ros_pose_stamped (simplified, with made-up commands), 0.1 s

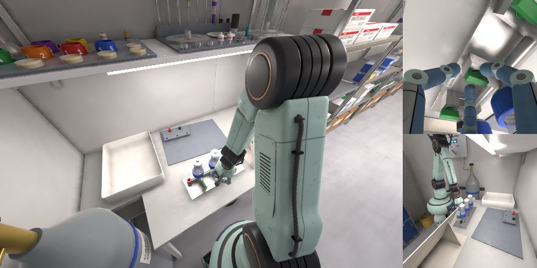R 305 -95 67, 16 0 -99, 99 1 16, 32, tips 0 -24 146, 21 12 146, -21 12 147. Base. Camera 40 170 724, 63 -35 -69, -48 -87 0
pose: {position: {x: 0.3048, y: -0.0953, z: 0.0668}, orientation: {x: 0.702, y: 0.708, z: 0.057, w: 0.057}}
gripper: {position: 0.0321}
thumb: {thumb_x: 0.0000, thumb_y: -0.0239, thumb_z: 0.1464}
index: {index_x: 0.0209, index_y: 0.0124, index_z: 0.1462}
middle: {middle_x: -0.0206, middle_y: 0.0123, middle_z: 0.1465}
base: {forward: 0.0000, left: 0.0000, turn_left: 0.000}

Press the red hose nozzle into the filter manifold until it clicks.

pose: {position: {x: 0.3058, y: -0.0936, z: 0.0818}, orientation: {x: 0.702, y: 0.708, z: 0.058, w: 0.057}}
gripper: {position: 0.0330}
thumb: {thumb_x: 0.0000, thumb_y: -0.0243, thumb_z: 0.1465}
index: {index_x: 0.0210, index_y: 0.0128, index_z: 0.1461}
middle: {middle_x: -0.0207, middle_y: 0.0123, middle_z: 0.1467}
